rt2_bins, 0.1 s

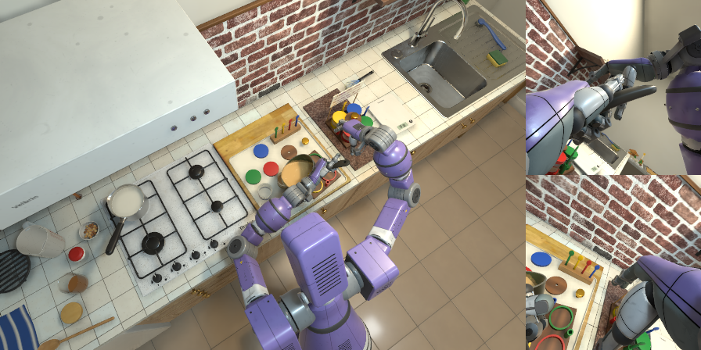R 480 -398 328, 7 -1 -100, 99 -8 7, 96, tips 15 -12 123, 24 101 126, 6 107 125, -10 40 66. L 397 -341 295, -42 -90 -9, -79 41 -46, 0, tips 66 -95 79, 22 -41 66, 5 -37 60, -13 -44 60. Base. Camera 114 193 1411, 34 -20 -92, -51 -86 1

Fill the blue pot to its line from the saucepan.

0 128 128 128 128 128 128 0 128 128 128 128 128 128 128 128 128 128 128 128 128 128 128 128 128 128 255 128 128 128 128 128 128 128 128 128 128 128 128 128 128 128
